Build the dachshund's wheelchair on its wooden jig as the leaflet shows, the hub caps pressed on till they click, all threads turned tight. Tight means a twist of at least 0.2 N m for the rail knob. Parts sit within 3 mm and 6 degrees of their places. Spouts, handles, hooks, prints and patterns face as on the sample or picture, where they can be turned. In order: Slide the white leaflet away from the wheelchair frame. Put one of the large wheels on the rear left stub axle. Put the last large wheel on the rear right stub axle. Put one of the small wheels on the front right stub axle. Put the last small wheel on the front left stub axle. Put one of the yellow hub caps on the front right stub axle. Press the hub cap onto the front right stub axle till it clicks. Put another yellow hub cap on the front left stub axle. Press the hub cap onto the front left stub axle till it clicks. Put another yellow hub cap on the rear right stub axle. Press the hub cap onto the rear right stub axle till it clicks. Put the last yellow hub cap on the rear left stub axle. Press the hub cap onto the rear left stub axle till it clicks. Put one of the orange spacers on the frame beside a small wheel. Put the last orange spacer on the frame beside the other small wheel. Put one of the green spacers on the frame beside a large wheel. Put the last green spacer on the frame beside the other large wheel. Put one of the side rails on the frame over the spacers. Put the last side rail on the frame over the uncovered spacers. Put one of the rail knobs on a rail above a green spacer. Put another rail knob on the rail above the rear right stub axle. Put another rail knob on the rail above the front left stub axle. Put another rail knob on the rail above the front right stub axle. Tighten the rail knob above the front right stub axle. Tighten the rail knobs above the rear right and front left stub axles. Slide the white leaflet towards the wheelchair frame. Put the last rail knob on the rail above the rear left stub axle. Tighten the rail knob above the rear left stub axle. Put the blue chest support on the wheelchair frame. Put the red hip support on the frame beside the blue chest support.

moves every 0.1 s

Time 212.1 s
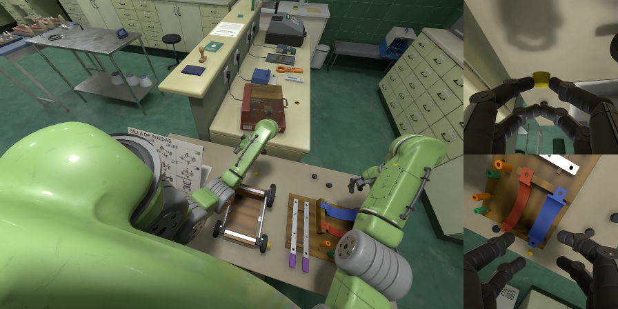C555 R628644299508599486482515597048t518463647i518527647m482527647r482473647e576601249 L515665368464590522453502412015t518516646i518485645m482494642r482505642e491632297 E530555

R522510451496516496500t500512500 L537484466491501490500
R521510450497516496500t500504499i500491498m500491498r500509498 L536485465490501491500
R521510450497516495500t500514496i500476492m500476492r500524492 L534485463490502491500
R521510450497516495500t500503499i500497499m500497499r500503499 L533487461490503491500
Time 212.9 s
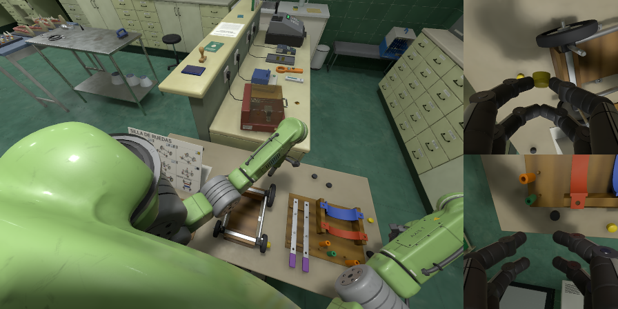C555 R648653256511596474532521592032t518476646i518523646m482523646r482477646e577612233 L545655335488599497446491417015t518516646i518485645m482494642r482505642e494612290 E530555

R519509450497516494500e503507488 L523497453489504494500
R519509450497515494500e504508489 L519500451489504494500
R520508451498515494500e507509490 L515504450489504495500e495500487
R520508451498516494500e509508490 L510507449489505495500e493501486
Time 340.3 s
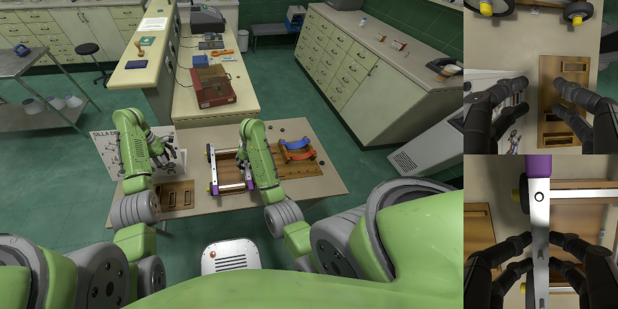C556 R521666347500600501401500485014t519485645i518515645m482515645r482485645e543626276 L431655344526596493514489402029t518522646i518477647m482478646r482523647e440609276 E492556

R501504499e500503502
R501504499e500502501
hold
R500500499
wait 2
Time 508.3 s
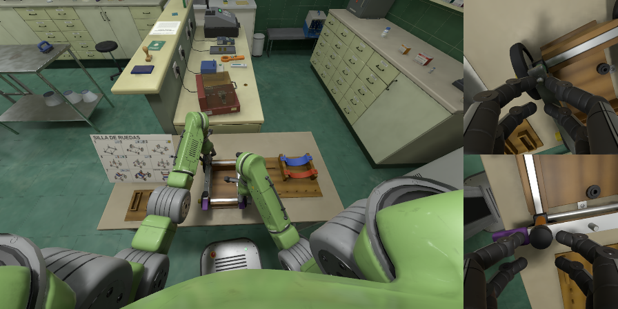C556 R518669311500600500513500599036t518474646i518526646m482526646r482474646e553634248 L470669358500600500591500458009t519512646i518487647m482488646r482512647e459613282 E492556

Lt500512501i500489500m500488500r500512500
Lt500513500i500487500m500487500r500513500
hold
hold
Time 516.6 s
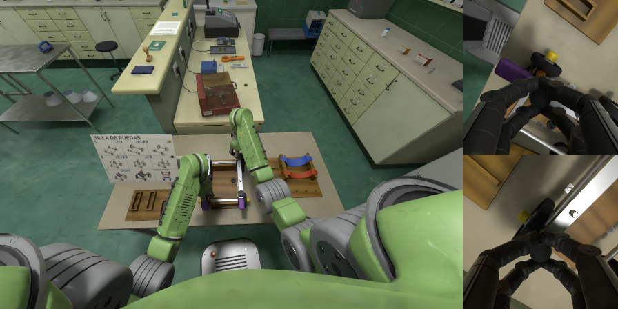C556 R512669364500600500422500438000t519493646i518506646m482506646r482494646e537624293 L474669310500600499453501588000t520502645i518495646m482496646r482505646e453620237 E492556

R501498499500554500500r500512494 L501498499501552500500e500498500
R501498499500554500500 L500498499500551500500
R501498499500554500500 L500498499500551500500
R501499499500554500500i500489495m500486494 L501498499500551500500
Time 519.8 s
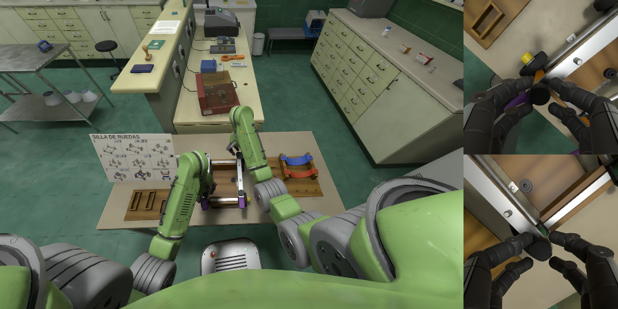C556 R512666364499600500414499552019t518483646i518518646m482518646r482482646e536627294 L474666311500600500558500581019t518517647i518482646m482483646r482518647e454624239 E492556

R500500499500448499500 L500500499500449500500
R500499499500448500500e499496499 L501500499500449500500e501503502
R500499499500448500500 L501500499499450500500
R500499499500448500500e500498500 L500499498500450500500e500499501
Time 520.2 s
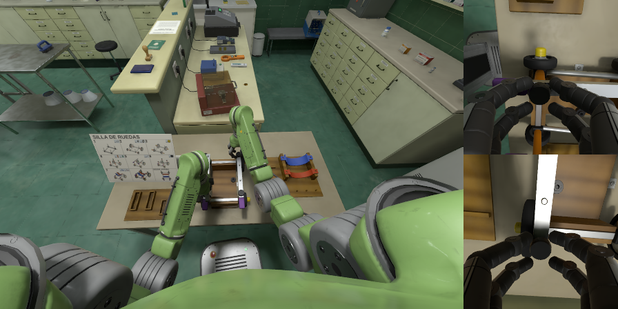C556 R512667364500600500403500475019t518483646i518518646m482518646r482482646e536625294 L474667311500600500486500599019t518517647i518482646m482483646r482518647e454626240 E492556

R500500499500447500500e499500502 L500499499500450500500e500498500
R500499499500448500500 L500500499500450500500e500499501
R501499498500448500500e500496500 L500500499500450500500e500500501
R501499499501448500500e500500500 L500499499500450500500e500499501
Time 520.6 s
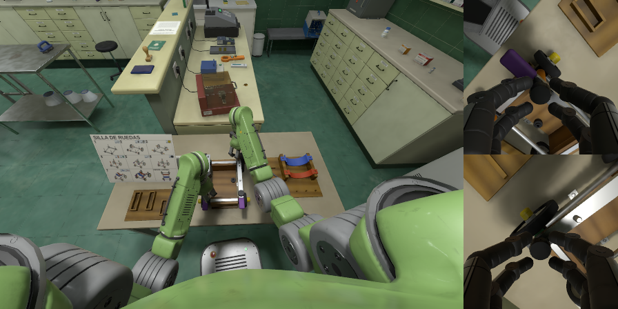C556 R512668364500600499450499414019t518483646i518518646m482518646r482482646e536625294 L474668311500600500421500562019t518517647i518482646m482483646r482518647e454627239 E492556

R500499499501448500500 L500500499500450500500
R500499499500448500500e500499500 L500499499500450500500e500501501
R500499499500447500500e500501501 L501499499500449500500e500498500
R500499499500448500500e500502501 L501499499500450500500e500498500
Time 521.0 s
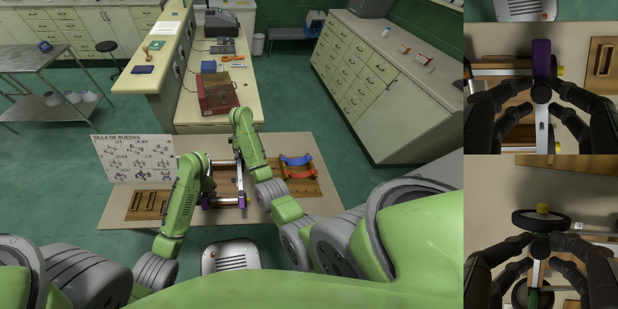C556 R512668364500600500527500404019t518483646i518518646m482518646r482482646e536625294 L474667311500600500401500490019t518517647i518482646m482483646r482518647e454627240 E492556

R500499499500448500500e499502501 L500500499500450500500e500500501
R500499499500448500500e500502501 L500500499500449500500e500500501
R500499499500448500500e500502501 L500499499500450500500e500500500
R501499499500448500500 L500499499500450500500
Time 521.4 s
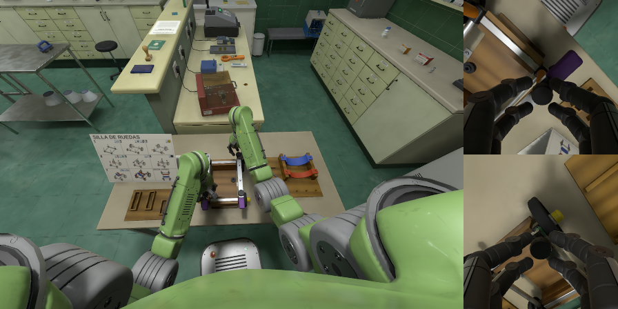C556 R512667364500600500587500451019t518483646i518518646m482518646r482482646e536625294 L474667311500600500435500424019t518517647i518482646m482483646r482518647e454626240 E492556

R501500499500447500500e500498500 L500500499500449500500e500502500
R500500499500447500500e500501500 L500501499500448500500e500499499
R500501499500448500500 L500501498500448500500
R500501499500452500500 L500500499500452500500
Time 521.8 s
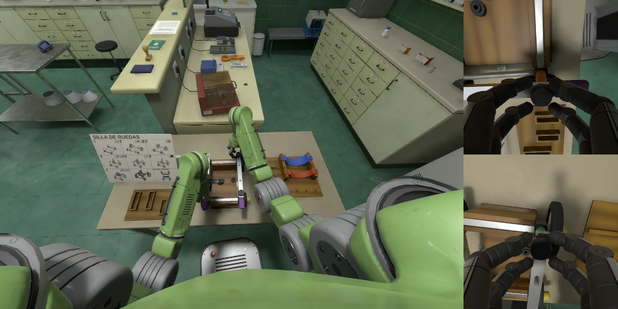C556 R512667364501600500596499528019t518483646i518518646m482518646r482482646e536624294 L474667311500600500508500400019t518517647i518482646m482483646r482518647e454627240 E492556

R500500499500460501500t500502500i500498500m500498500r500502500 L500500500501460500500t500497500i500502500m500502500r500497500
R501500498500474500500t500504500i500495500m500496500r500504500 L500501499500475500500t500495500i500504500m500504500r500495500
R501500499500488500500m500496500r500504500 L501500498500489500500m500504500r500495500
R500500499500499500500t500504500i500495500m500496500r500504500 L501499499500499500500t500495500i500504500m500504500r500495500
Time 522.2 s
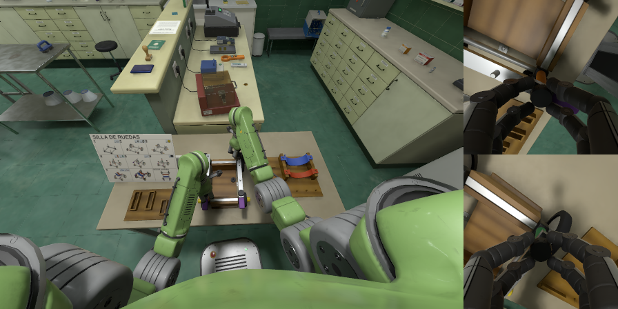C556 R512668364500600500576500565012t518486646i518514647m482515646r482485646e536623293 L474667311500600500547500412012t518513647i518485646m482486646r482514647e454630240 E492556

R500499499500508500500t500504500i500495500m500496500r500504500 L500499499500508500500t500495500i500504500m500504500r500495500
R500499499501527500500t500504500i500495500m500496500r500504500 L500500499500527500500t500495500i500504500m500505500r500499500e499492498
R500499499501545500500t500499500i500495500m500495500r500504500 L500500499500545500500t500495500i500504500m500505500
R500499499500553500500i500500499m500495500r500505500 L500499499500552500500t500495500i500504500m500499500
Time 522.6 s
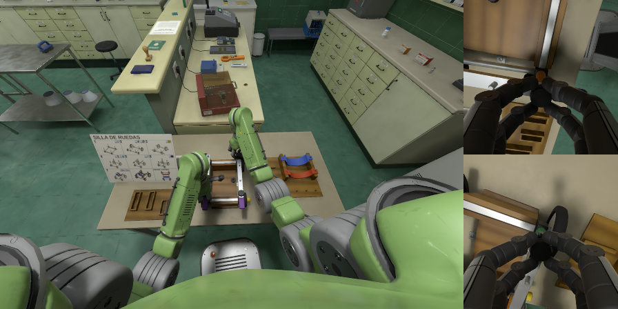C556 R512668364500600500595499532004t518489646i518509647m482511647r482489646e536625293 L474668311500600500511500401002t518508647i518490646m482490647r482513647e454628240 E492556

R501500499500554500500i500501500m500495500r500505500 L500499499501554500500i500504500m500498500
R500499499500554500500i500502500m500499500r500505500 L500500500501554500500i500504501
R500499499500555500500t500502499i500497499m500496498r500503498 L500500499500554500500i500503500m500501500r500498499
R500499499500555500500t500506498i500491497m500492496r500507496 L500499499500554500500t500496498i500505497m500507498r500492497e499487498
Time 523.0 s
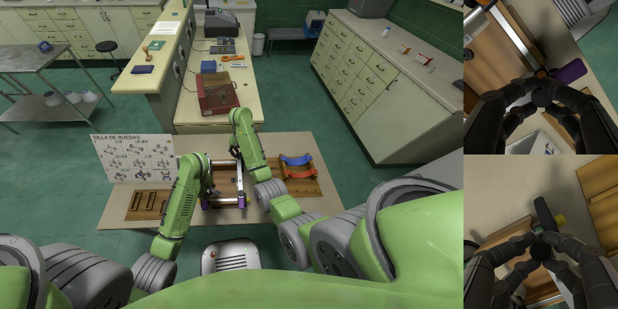C556 R512668364500600500588500452006t518487646i518510646m482509647r482493647e536627294 L474668311500600500435500424000t519505647i518492648m482488647r482514647e453624239 E492556

R500499499500554500500t500509497i500486495m500486494r500512494 L500499500500554500500t500492496i500510494m500512495r500487495
R500499500500554500500i500487494m500487494r500512494 L500499500500555500500t500490495i500513493m500514494r500484494
R500499500500554500500t500507497m500487494r500512494 L500499500500554500500r500486494
R500498499501554500500 L500499500501554500500
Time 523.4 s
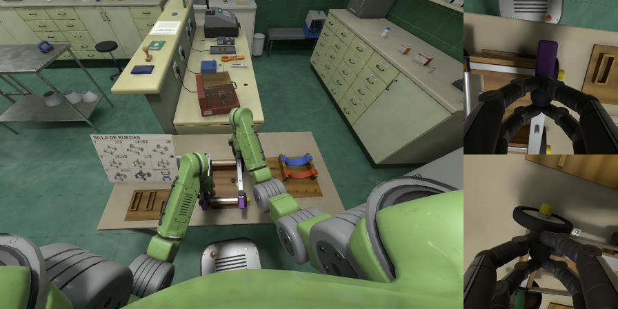C556 R512669364500600499524499403000t518491645i518506645m482506646r482494646e536629295 L474668311500600499400500497000t520504646i518492646m482494645r482508646e453620238 E492556

R500498499501554500500i500489495 L500499500501554500500e500500500
R500498500500554500500e499505503 L500499500500554500500e500504502
R500498500499554500500 L500498500500554500500
R501498500500554500500e499498503 L500499500500554500500e500500501
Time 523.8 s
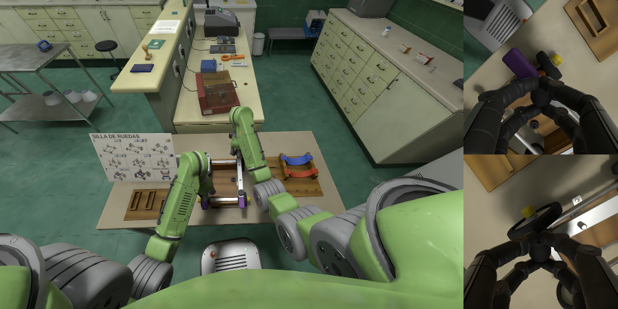C556 R512667364500600500445500416000t519492645i518505645m482506646r482494646e536630295 L474667311500600499430501571000t520503646i518492646m482495645r482507645e453617238 E492556

R501498499500555500500 L500499500501555500500
R501498499500554500500e500499501 L501499500501554500500e500501501
R501498499500554500500e500497501 L501499500500554500500e501503502
R501498499500555500500 L501498500500554500500
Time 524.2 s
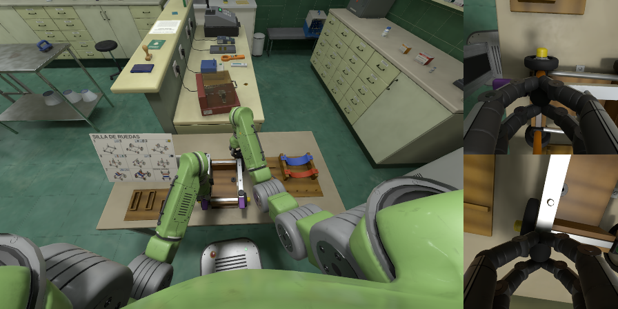C556 R512668364500600500401500483000t519492645i518505645m482506646r482494646e536630295 L474667310500600499505501600000t520503646i518492646m482494645r482507645e454618238 E492556

R501498499500555500500e500499501 L501498500501554500500e500500501
R501498499500554500500e500498501 L501499500501555500500e500503501
R501498499500554500500e499498501 L501498500501555500500e501502502
R501499499500554500500e499499501 L501498500500554500500e501501502
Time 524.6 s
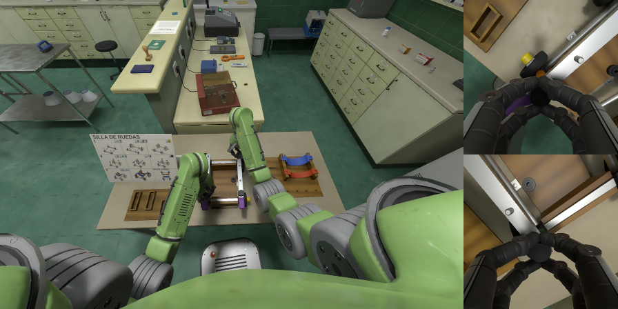C556 R512668364500600500421500561000t519492645i518505645m482506646r482494646e536630295 L474668310500600500577500564000t520503646i518492646m482494645r482507645e453619237 E492556

R501498498500554500500 L501499500500554500500
R501498498500554500500e500501500 L501499500500554500500e500499501
R500499499500555500500e500499501 L502498500500554499500e501502502
R500499498500555500500e500498500 L502498500501554499500
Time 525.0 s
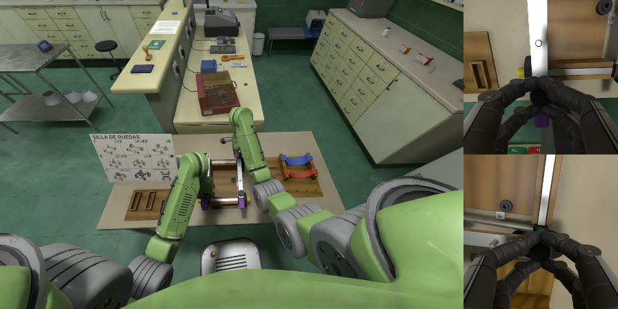C556 R512668364500600500491500600000t519492645i518505646m482506646r482494646e536630295 L474668310500600499599500488000t520503646i518492646m482494645r482507645e453618237 E492556

R500498498501551500500e500500500 L501498500501551500500e500500501
R500498498501531500500 L501498500500532500500
R500498498500511500500 L501498500500511500500
hold
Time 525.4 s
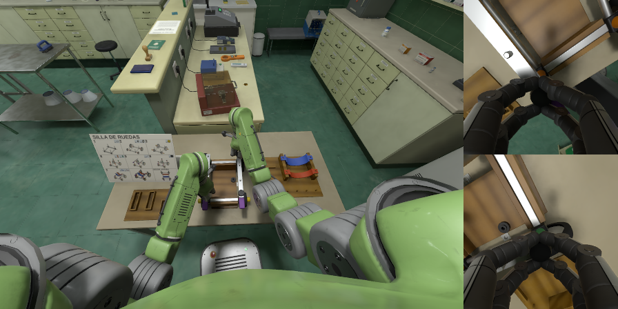C556 R512668364501600500540499592000t519492645i518505646m482506646r482494646e536631295 L473668310500600500581500442000t520503646i518492646m482494645r482507645e453618237 E492556

hold
L500499499500500500500
hold
L501499499
hold
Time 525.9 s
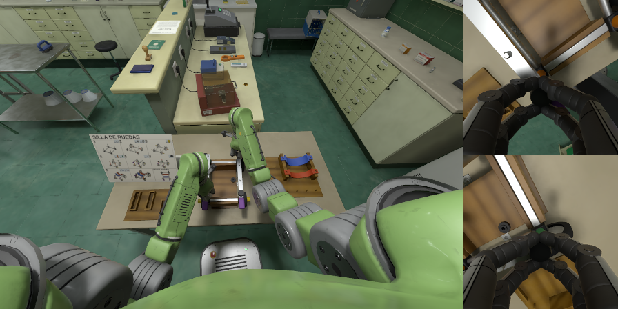C556 R512668364501600500539500592000t519492645i518505646m482506646r482494646e536631295 L473668310500600499581500442000t520503646i518492646m482495645r482507645e453618237 E492556

L500499499500500500500
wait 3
Rt500504498i500492496m500491496r500509496 Lt499493496i500512494m500508496r500491495
R500498498500501501500t500501500i500498499m500498499r500502499 L501499499t499499498i500506497m500503499r500496498
R500498498500502501500t500499500i500501500m500501500r500499500 L502498500501501500500t499509500i500496499m500494501r500504500
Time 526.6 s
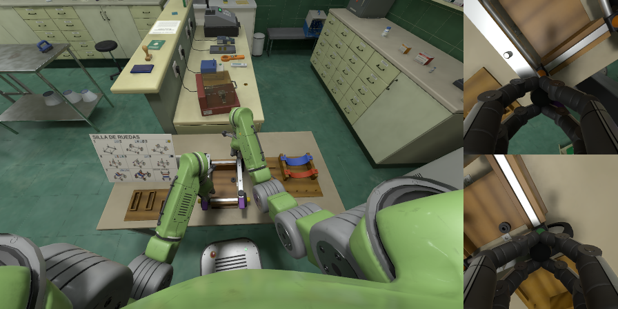C556 R512668364500600500540500592000t519492645i518507646m482507646r482493646e536631295 L473668310499600499581500442000t520505646i518492646m482494645r482508645e453618237 E492556

R500498498500503500500t500498500i500501500m500502500r500498500 L502498500501502499500t499515501i500489501m500488502r500509502
R500498498500501500500t500498500i500501500r500498500 L502497500t499514501i500488501m500488502r500510501
R501497499500493500500t500497500i500501499m500502499r500497500 L502497500500493500500t499510500m500489501r500509501
R501497499500482500500t500493500i500507499m500508499r500491500 L501498499500482500500t499502500i500497500m500496500r500505500
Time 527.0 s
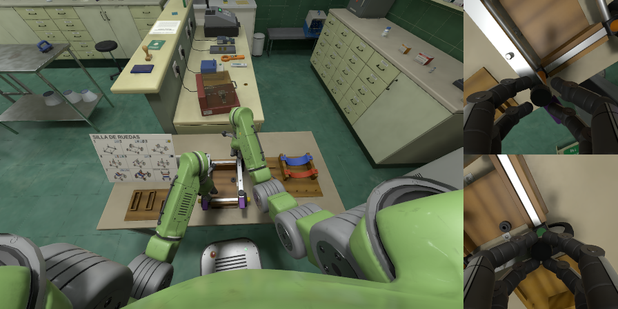C556 R512668364500600500534500594005t519489645i518510646m482510646r482490646e536631295 L474667311500600500585500447023t519520646i518481647m482482647r482518647e453618238 E492556

R501497499500466500500t500493501i500509499m500510500r500490500 L501498499500466500500t500499500i500501500m500499500r500501500
R500497498500452500500i500509500m500509500 L500499498500453500500m500501500r500499500
R500498498500448500500i500504501m500503501r500497501 L500499498500449500500
R500499499500448500500 L500499499500449500500t500499500m500501500
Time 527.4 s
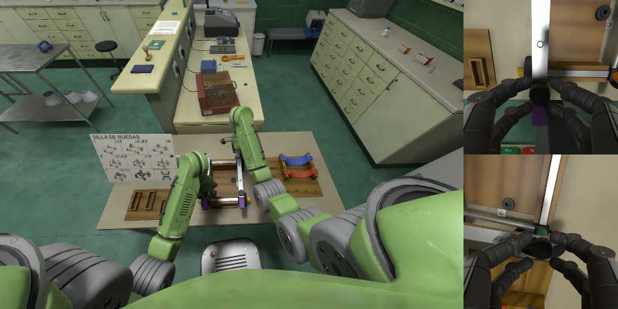C556 R512667364500600500466500594020t519483646i518519646m482519646r482482646e536629295 L474666311500600500599500513020t519518646i518482646m482482646r482518647e453621238 E492556

R501500499500449500500i500499500 L501500500500449500500r500499500
R501499500500449500500i500499500 L500500499500449500500
R500499499500449500500 L500499499499450500500
R500499499501448500500 L500499499499450500500e501504503
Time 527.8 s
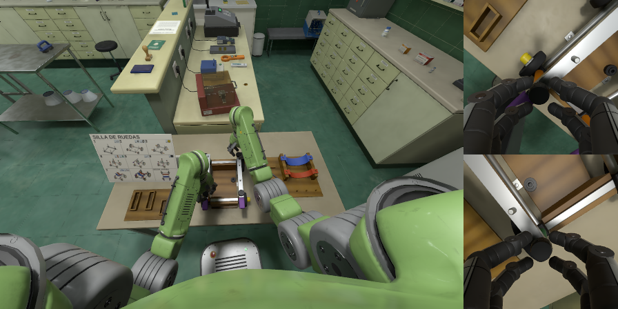C556 R512667364500600500409500542019t519483646i518518646m482518647r482482647e536627294 L474666311500600500562500579019t519517646i518482646m482482646r482517646e454626239 E492556

R500499499500448500500e501497498 L500500499500450500500e500500501
R500499499500449500500 L500500499500450501500
R500500499500449500500e500499501 L501500498500450500500e500500501
R500499499500448500500e500501501 L501499499500450500500e500498500
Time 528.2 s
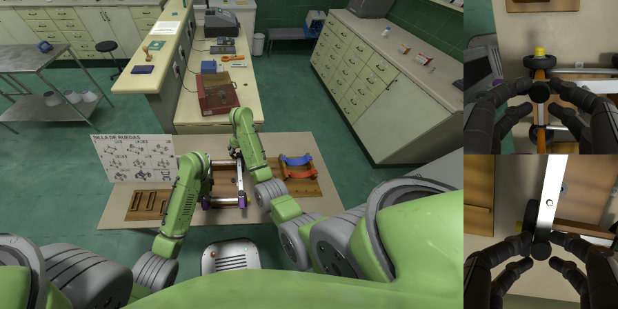C556 R512668364500600500406500466019t519483646i518518646m482518647r482482647e536626294 L474667311500600500491500600019t519517646i518482646m482482646r482517646e454627240 E492556

R500499499500448500500e500502501 L500500499500450500500e500498501
R500499499500449500500 L500500499500450500500
R500499499500449500500e500498501 L500499499500450500500e500501501
R501499499500449500500e500501501 L500499499500450500500e500498501
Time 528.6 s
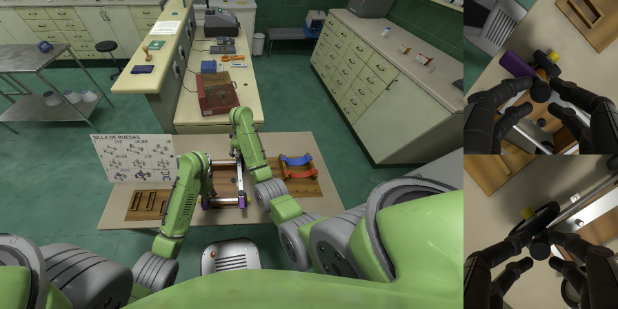C556 R512668364500600499457499410019t519483646i518518646m482518647r482482647e536626294 L474667311500600500425500566019t519517646i518482646m482482646r482517646e454627240 E492556

R500499499501448500500e500502501 L500500499500449500500e500499501
R500499499500448500500e500502500 L500500499500450500500e500500501
R500499499500449500500 L500499499500450500500e500499501
R501499499500449500500e500497500 L500499499500449500500e500499501
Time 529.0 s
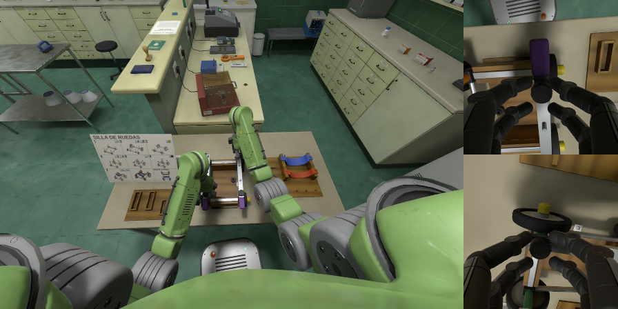C556 R512668364500600500533500406019t519483646i518518646m482518647r482482647e536626294 L474667311500600500400500495019t519517646i518482646m482482646r482517646e454627240 E492556

R501500498500448500500 L500499499500449500500
R500500499500448500500e500500500 L501500499500450500500e500502501
R500499499500449500500e499501501 L501499499500450500500e500498501
R500499499500448500500e500502501 L500500499500450500500e500499500
